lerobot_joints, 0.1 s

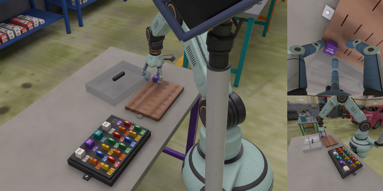R joints 38 36 93 6 47 -132, 413 -330 46, -1 1 -100, 0 100 1, 57, tips 0 -36 146, 31 18 147, -32 18 146. Torso joints 289. Base. Camera -170 766 904, 40 -68 -62, -86 -51 0
{"j1.pos": 37.8, "j2.pos": 35.8, "j3.pos": 92.9, "j4.pos": 6.0, "j5.pos": 46.8, "j6.pos": -132.0, "grip.pos": 40, "thumb_x.pos": 0.0, "thumb_y.pos": -36.3, "thumb_z.pos": 146.4, "index_x.pos": 31.5, "index_y.pos": 18.3, "index_z.pos": 146.6, "middle_x.pos": -31.6, "middle_y.pos": 18.2, "middle_z.pos": 146.3, "t1.pos": 288.7, "forward.pos": 0.0, "left.pos": 0.0, "turn_left.pos": 0.0}

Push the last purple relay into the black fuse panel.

{"j1.pos": 37.6, "j2.pos": 36.3, "j3.pos": 93.3, "j4.pos": 5.9, "j5.pos": 45.7, "j6.pos": -131.7, "grip.pos": 40, "thumb_x.pos": 0.0, "thumb_y.pos": -36.8, "thumb_z.pos": 146.2, "index_x.pos": 31.0, "index_y.pos": 18.4, "index_z.pos": 146.0, "middle_x.pos": -31.2, "middle_y.pos": 18.3, "middle_z.pos": 146.4, "t1.pos": 288.7, "forward.pos": -0.2, "left.pos": 0.1, "turn_left.pos": 0.0}
